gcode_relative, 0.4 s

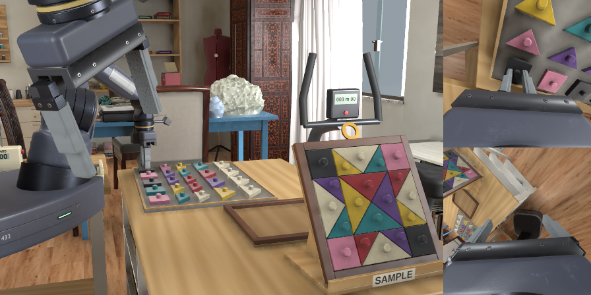R 602 -236 1125, 0 39 -92, 4 -92 -39, 110. L -79 655 835, 0 0 -100, 84 -53 0, 21. Base. Camera 919 -591 1197, -48 86 -19, 87 49 -1

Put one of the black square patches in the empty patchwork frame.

T2 G91 G1 X-0.7 Y0.2 Z7.7 A0.0 B0.0 C0.0 S12.6
